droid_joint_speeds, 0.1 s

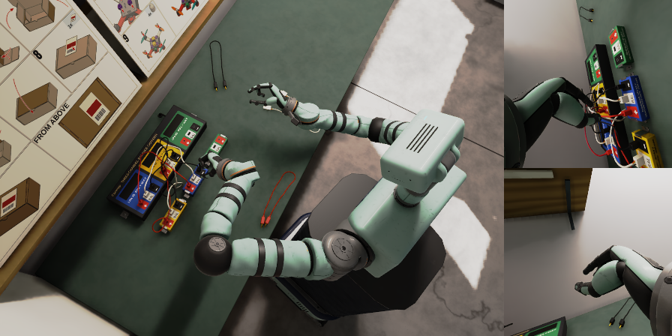R joints 32 21 -32 104 -35 -30 132, 579 -27 201, 62 77 -15, 69 -44 57, 10, tips 12 23 105, 13 56 106, 6 36 62. L joints 98 72 -103 124 55 -79 75, 522 260 142, 32 56 -77, -87 49 0, 8, tips 13 -24 105, 13 -54 105, 5 -37 62. Torso joints 262. Base. Camera 156 547 1333, 20 -32 -93, -72 -69 8

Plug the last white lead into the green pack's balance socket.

[-0.53, -0.11, 0.24, 0.28, 0.98, -1.31, 0.09, 0.87, 0.000, 0.000, 0.000, 0.000, 0.000, 0.000, 0.000, 0.000, 0.000, -0.01, -0.01, 0.00, -0.01, -0.01, 0.01, 0.00, 0.90, 0.000, 0.000, 0.000, 0.000, 0.000, 0.000, 0.000, 0.000, 0.000, 0.004, 0.000, 0.000, 0.00]
